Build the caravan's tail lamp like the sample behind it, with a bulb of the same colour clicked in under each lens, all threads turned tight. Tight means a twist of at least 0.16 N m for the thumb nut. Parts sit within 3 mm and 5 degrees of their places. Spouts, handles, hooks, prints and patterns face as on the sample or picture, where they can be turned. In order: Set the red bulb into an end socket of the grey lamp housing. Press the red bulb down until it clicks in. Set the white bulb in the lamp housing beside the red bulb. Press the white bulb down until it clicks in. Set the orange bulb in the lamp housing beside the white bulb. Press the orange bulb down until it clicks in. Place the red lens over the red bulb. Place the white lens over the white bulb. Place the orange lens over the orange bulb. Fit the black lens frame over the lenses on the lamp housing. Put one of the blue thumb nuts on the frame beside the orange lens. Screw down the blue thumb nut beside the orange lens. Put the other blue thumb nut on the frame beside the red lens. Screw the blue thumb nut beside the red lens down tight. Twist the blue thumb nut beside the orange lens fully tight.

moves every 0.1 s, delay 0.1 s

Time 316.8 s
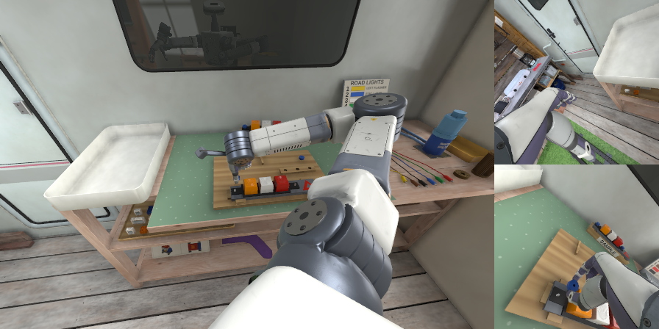C539 R491613377500600502495498600010t515528624i516562625m506545563r490543556l478541551e574545350 L378572304500600500585500448096t515512623i521394624m504394625r487393622l472396602e387553214 E441539

R497513494
R499509497500498500500
R500505499
hold
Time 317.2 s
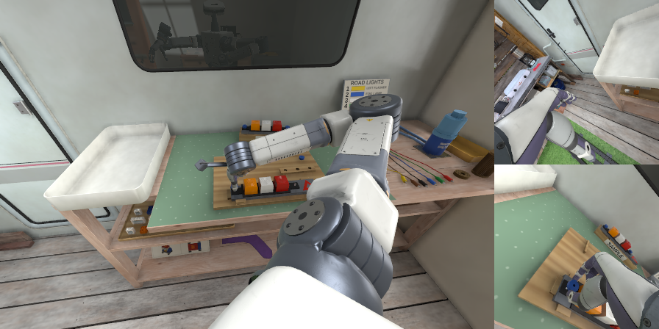C539 R490618373500600502488498599010t515528624i516562625m506545563r490543556l478541551e573546351 L378572304500600500585500448096t515512623i521394624m504394625r487393622l472396602e387553214 E441539

R500501500
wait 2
R500500501t502511497
R499500501499500501500
R499502501
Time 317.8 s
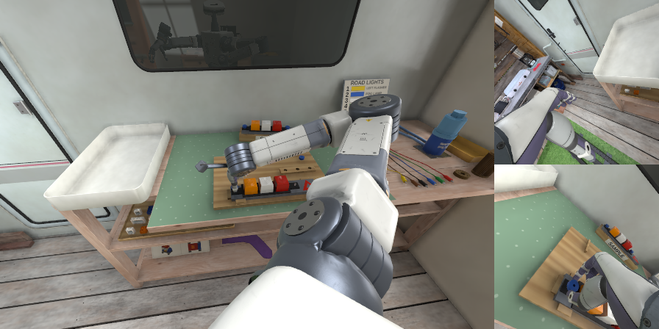C539 R490619373500600502487498599010t515528624i516562625m506545563r490543556l478541551e573546351 L378572304500600500585500448096t515512623i521394624m504394625r487393622l472396602e387553214 E441539

R499503501
R500505501
R500505501
R500505500
